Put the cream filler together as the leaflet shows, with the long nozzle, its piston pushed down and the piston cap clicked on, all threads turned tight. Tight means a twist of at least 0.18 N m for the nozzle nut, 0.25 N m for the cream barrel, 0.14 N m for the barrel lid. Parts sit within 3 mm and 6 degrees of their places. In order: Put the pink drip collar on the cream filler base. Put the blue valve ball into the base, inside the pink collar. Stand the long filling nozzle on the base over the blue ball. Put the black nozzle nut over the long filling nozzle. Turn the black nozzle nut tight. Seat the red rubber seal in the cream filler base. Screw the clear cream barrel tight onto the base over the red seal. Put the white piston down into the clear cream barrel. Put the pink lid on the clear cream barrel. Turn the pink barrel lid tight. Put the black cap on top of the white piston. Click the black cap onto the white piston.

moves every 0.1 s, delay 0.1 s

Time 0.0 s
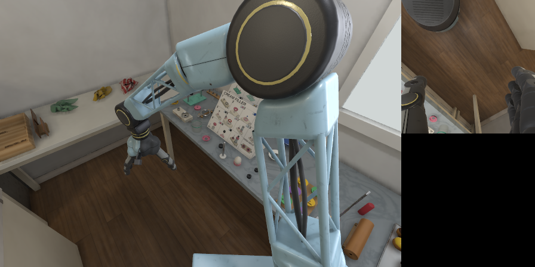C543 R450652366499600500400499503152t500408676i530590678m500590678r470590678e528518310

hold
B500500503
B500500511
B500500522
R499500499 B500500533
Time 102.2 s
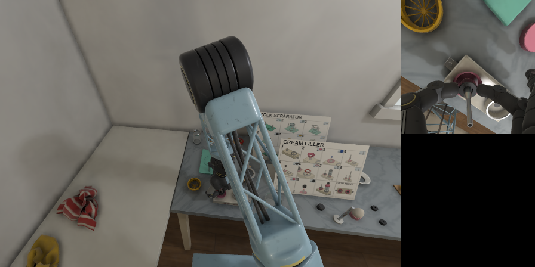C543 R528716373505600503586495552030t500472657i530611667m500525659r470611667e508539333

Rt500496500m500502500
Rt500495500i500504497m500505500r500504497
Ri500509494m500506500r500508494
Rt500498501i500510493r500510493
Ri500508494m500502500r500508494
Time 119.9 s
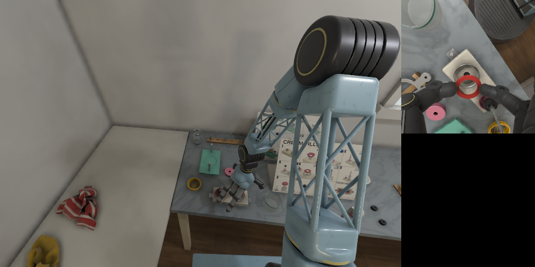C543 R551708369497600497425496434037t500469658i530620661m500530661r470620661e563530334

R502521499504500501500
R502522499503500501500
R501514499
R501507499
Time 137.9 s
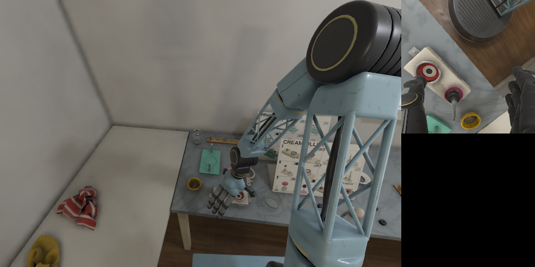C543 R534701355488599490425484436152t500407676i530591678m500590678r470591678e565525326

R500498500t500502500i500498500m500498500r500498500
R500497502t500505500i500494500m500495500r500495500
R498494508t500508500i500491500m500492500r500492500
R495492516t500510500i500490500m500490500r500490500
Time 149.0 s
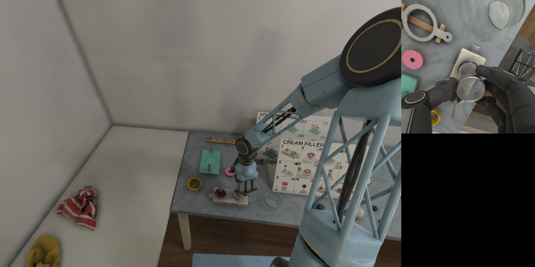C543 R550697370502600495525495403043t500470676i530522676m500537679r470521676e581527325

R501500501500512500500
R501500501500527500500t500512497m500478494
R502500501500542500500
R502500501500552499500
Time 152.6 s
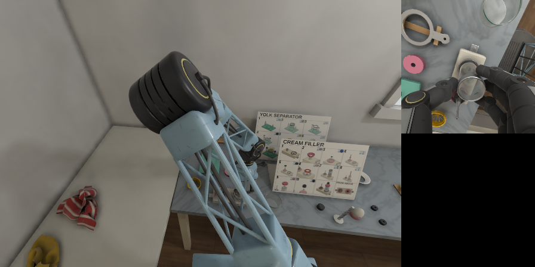C543 R551697371500600496498496400044t500470676i530522676m500537679r470521676e486546324

R500499501499541500500
R500499501499532500500
R499499501499518500500
hold
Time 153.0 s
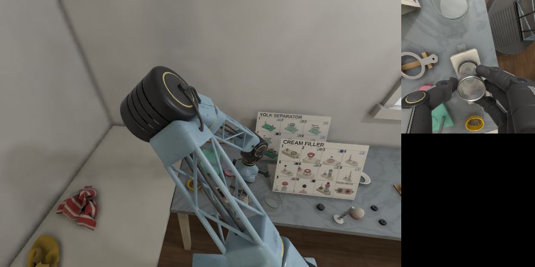C543 R552697370498600496446495416044t500470676i530522676m500537679r470521676e480552325

hold
Rt500510497i500498499m500479494
Rt500505499i500499500m500490498
Rt500499500i500501500m500500501
Rm500501500r500501500
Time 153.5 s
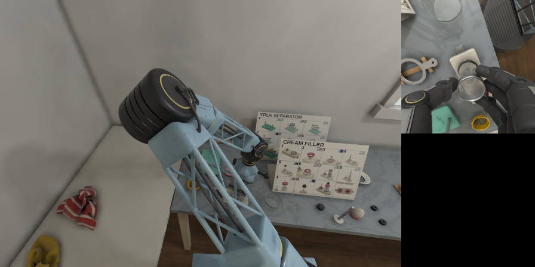C543 R552697370498600496445495417044t500470676i530522676m500537679r470521676e480552325

Rt500499500
Rt500499500i500500499m500500499r500502500
R500500500t500498500i500500499m500501499r500503500
Rt500494500i500505500m500505500r500507501
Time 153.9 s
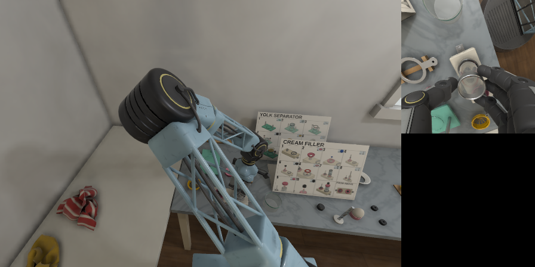C543 R551697371498600496445495417048t500468676i530525677m500539679r470522676e480552325

Rt500491499i500513500m500508499r500513501
Rt500489499i500518500m500509499r500516501
R501501498500500500500t500492500i500515501m500505499
Ri500506501m500501500r500508501
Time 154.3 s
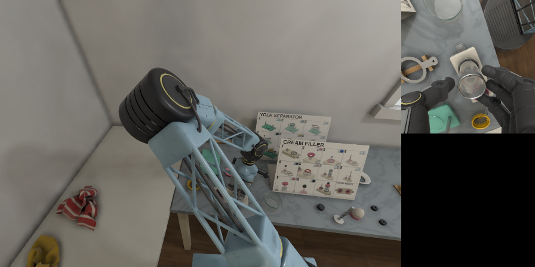C543 R551697371498600496445495417065t500459676i530539677m500548678r470536677e481552325

Ri500500501m500498500
R500500499500492500500m500497500
R500500498501480500500m500496500
R500499498502469500500m500496500e510487495
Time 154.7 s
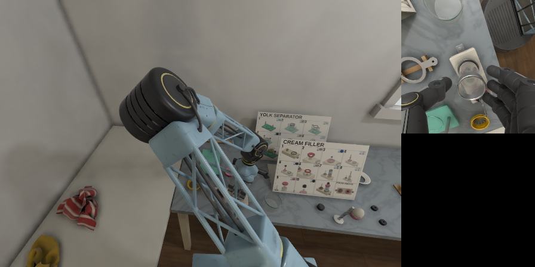C543 R552697370498600496452496413066t500457676i530542678m500546678r470541678e482550325

R500499498502461500500
R499499498502456500500m500497500
R500499498502455500500
R500499498502455501500e524480496
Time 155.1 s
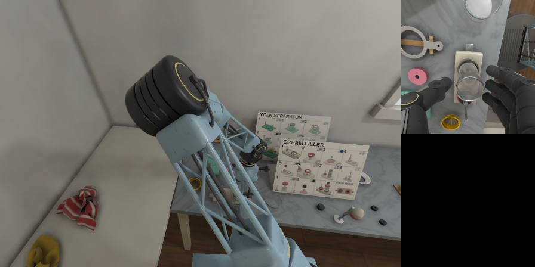C543 R552697370500600498508498400063t500456676i530542678m500543678r470541678e490542322

R499499498502454501500
R500500499501454501500
R501499500500453501500e524486501
R501500501500452500500
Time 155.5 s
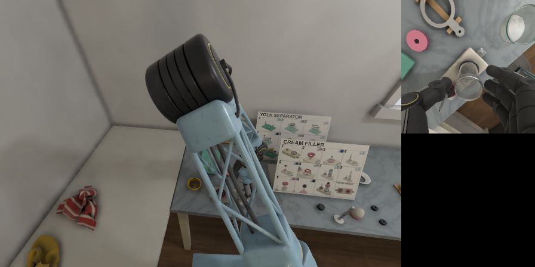C543 R551697369500600500562500421062t500456676i530542678m500542678r470541678e499536322

R499500500500451500500
R500500500500450500500
R501499501500449501500
R500500500500449501500e527489501
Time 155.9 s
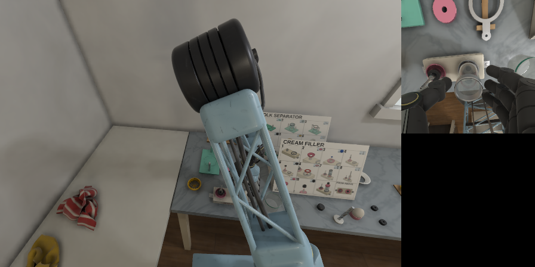C543 R551697370501600500600499492062t500456676i530542678m500542678r470541678e512529322

R500499500500449501500
R500500500500448501500
R500500501500447501500
R500500500500446501500
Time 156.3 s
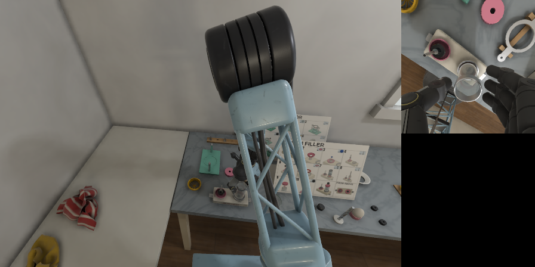C543 R551697370500600500578500563062t500456676i530542678m500542678r470541678e524526323

R500499500500446500500
R500499500500446500500
R500500500500446501500e522496500
R501500499500447501500
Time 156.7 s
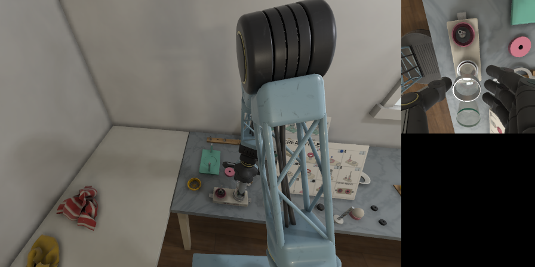C543 R551697370501600500518500598062t500456676i530542678m500542678r470541678e532524322

R500500499500447501500
R499499500500447501500
R500500500500446501500
R500500499500446500500
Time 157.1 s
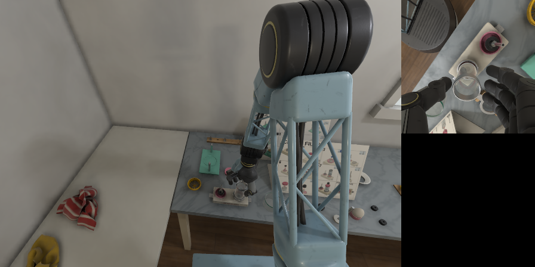C543 R551697370500600500443500582062t500456676i530542678m500542678r470541678e541522322

R500500499500447500500
R500500499500447501500
R501500500500446501500
R501500500500446501500e519500501
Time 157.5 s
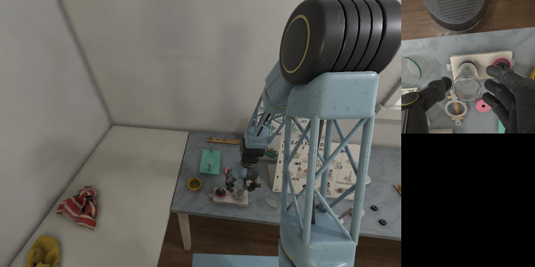C543 R551697369500600500401500517062t500456676i530542678m500542678r470541678e551522323

R500500500500447500500
R500500499500447500500
R501500499500449501500
R502500500500457501500
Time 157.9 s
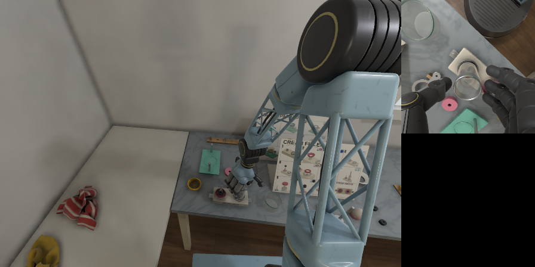C543 R551697369500600500425500434062t500456676i530542678m500542678r470541678e562522323

R501500500500469500500
R499500500500484500500
R499499500500495500500
hold
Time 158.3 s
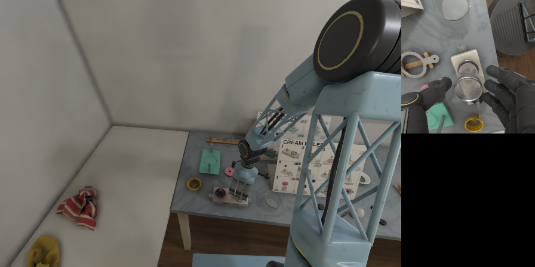C543 R551697369500600500455500411062t500456676i530542678m500542678r470541678e565523323

R500500500
hold
Rt500501500
Rt500504500i500496500m500496500r500496500
Rt500508500i500493500m500492500r500493500
Rt500510500i500490500m500489500r500490500
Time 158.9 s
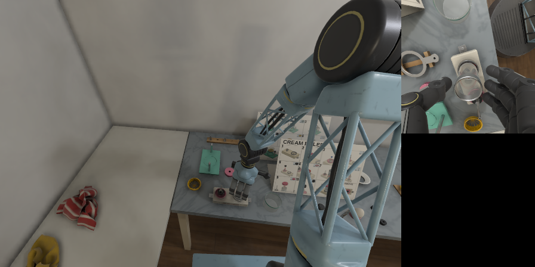C543 R551697369500600500455500411059t500458676i530540678m500540678r470540678e565523323

Rt500512500i500488500m500488500r500488500
Rt500512500i500488500m500488500r500488500
Rt500503499i500500499m500498499r500501500
Rt500508497i500501499m500495498r500501499
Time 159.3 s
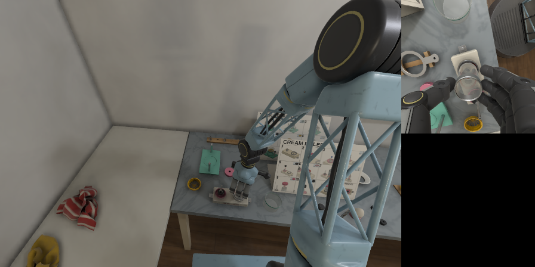C543 R551697369500600500455500411045t500466677i530527678m500534680r470527678e565523323

Rt500513495i500500498m500491496r500500498
R500500500500507500500t500514495i500497499r500497498
R499500499500519500500t500515495i500495499m500488497r500495499
R499499499500534500500t500514496
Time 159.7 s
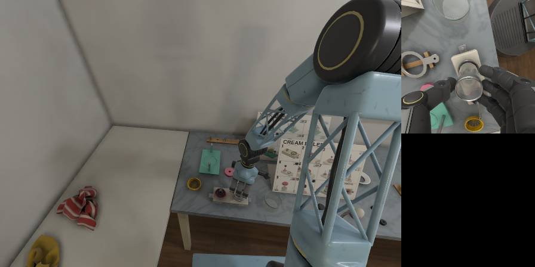C543 R551697370500600500449500414044t500467675i530527677m500535678r470527676e564523323

R499499499500546500500m500487498
R498499499500553499500
R498499499500555499500
R498500500500555499500e474499499
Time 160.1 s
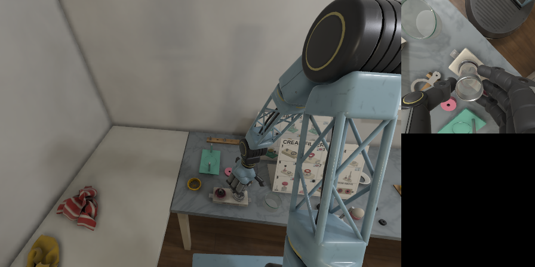C543 R551697369500600500411500455044t500467675i530525676m500535678r470524676e558522323

R498500501500555500500
R497499501500555499500
R498500501500555499500
R498500502500554499500e473501500
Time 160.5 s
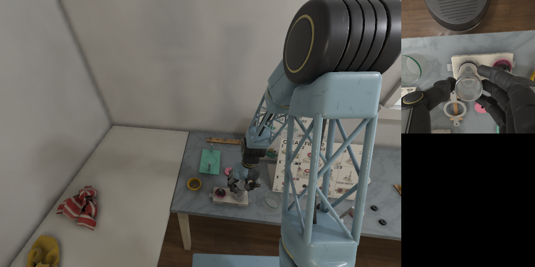C543 R551697369500600500405500533044t500467676i530524676m500534678r470524676e549522323

R498500502500554499500
R498500502500555499500
R499499503500555499500
R500500503500555499500
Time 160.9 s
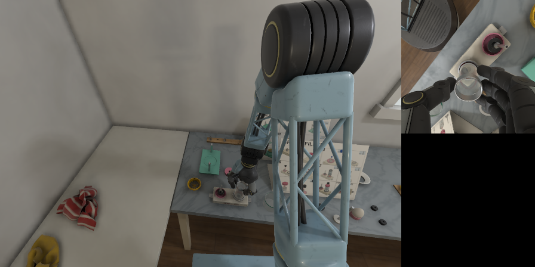C543 R551697369500600500466500594044t500467676i530524676m500534678r470524676e538523323

R500500503500555499500
R500499503500555499500e471505500
R500500503500555499500
R501500503500555499500
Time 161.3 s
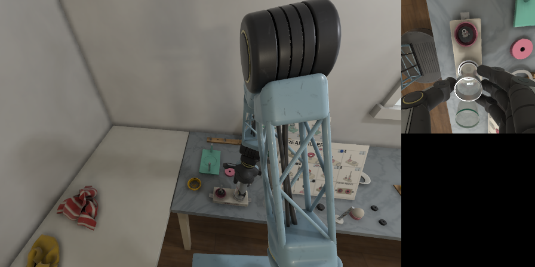C543 R551697369500600500543500590044t500466676i530524676m500533678r470524676e527525323

R501500502500555499500
R501500502500555499500e470510499
R501499502500554500500
R502500502500553500500e470512500
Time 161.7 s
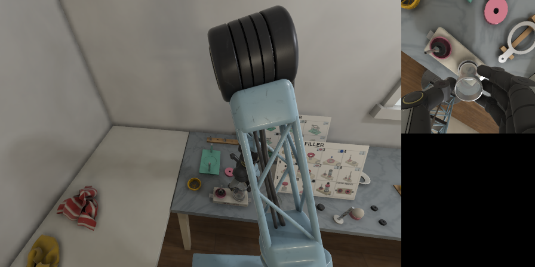C543 R551697369500600500595500532044t500467676i530524676m500534678r470524676e516528323

R502500501500552500500
R501500501500551499500
R501500500500551499500
R501500500500550500500
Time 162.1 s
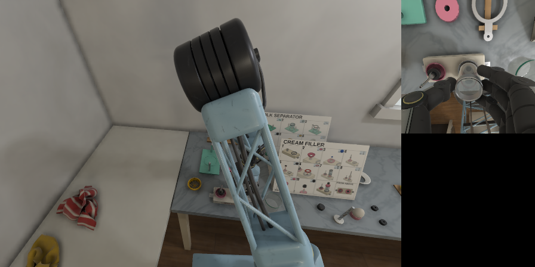C543 R552697369500600500595500468044t500467676i530524676m500534679r470524676e507532322

R501500500500549500500e472516501
R501500499500548500500
R500500499500548499500
R500500499500548500500
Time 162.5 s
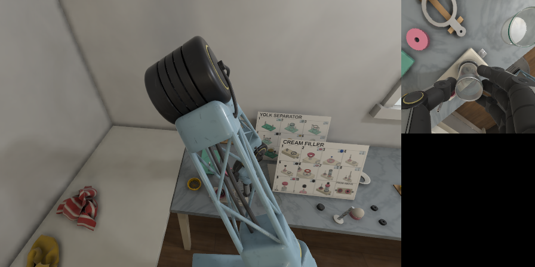C543 R551697369500600500551500414044t500467676i530524676m500534679r470524676e496538322

R500500499500547500500e475517500
R499500499500546500500
R500499499500545500500
R501499499500539500500e482515499
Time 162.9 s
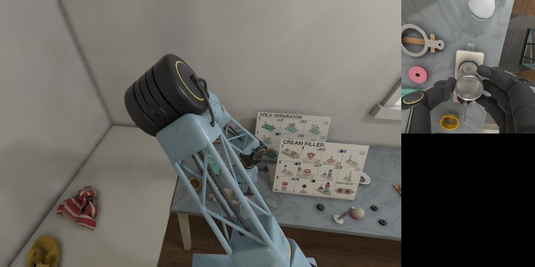C543 R551698370500600500478500403043t500468676i530524676m500534679r470524676e484547322

R503500498499530500500i500499500m500487497
R502500497499517500500
R502500497500507500500
hold
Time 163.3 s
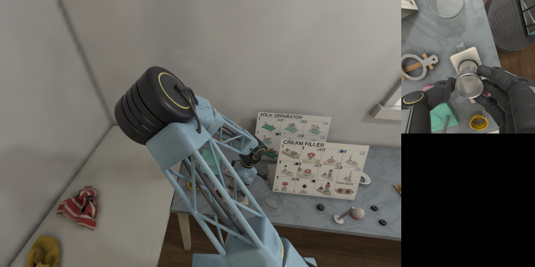C543 R551698370500600500447500415043t500468675i530524676m500534679r470524676e480550322

hold
Rt500509498m500491498
Rt500502500m500498500
Rt500499500i500501500m500501500
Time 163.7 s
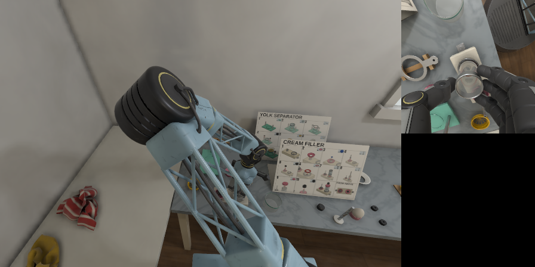C543 R551698370499600500446500416044t500467676i530524676m500534679r470524676e480550322

Rr500501500
Rt500500499i500502500m500501500r500502500
Rt500500499i500502500m500501500
R500500499t500498500i500504500m500504500r500505500
Rt500493500i500511501m500506500r500511501
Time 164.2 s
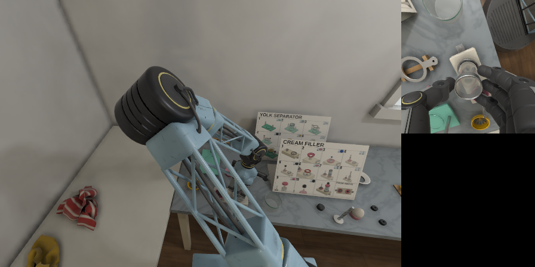C543 R551698369500600500445500416048t500464676i530526676m500536679r470526676e480550322

Rt500488500i500515501m500509499r500515501
Ri500513501m500506499r500512501
Rt500495500i500508501m500502499r500508501
Rt500499500
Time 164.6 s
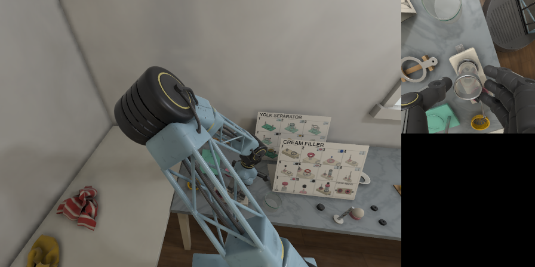C543 R551698369500600500445500417066t500454676i530540677m500544678r470540677e480550322

Rt500501500
R500499500
R500497500
R500493500
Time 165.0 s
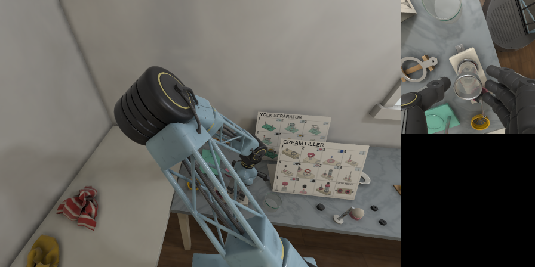C543 R551697369500600500445500417065t500454676i530542678m500543678r470542678e480550322

R500487500
R500477500
R501474499
R502482499
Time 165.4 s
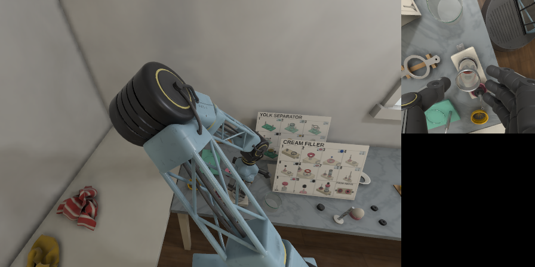C543 R551689369499600500445500417065t500454676i530542678m500543678r470542678e481544316

R504492499499498499500
R510494499499493500500
R520493496499487500500
R533493492499480501500e528487511
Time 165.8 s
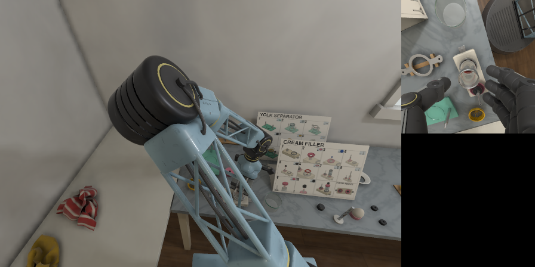C543 R556685368500600499454499411065t500454676i530542678m500543678r470542678e485541316

R543495490499473501500e537485516
R549497489499469501500
R551499489499468500500
R551500489499468500500
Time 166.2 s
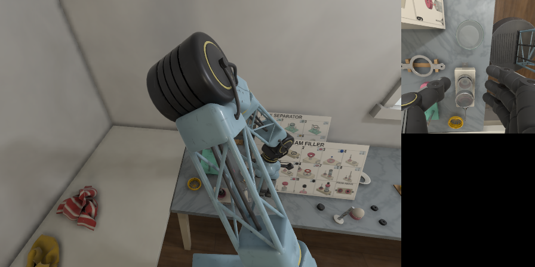C543 R572684364499600498489498401065t500454676i530542678m500543678r470542678e498536321

R550499488499468500500
R551499488499468499500
R550500488499468499500
R549500489499468499500
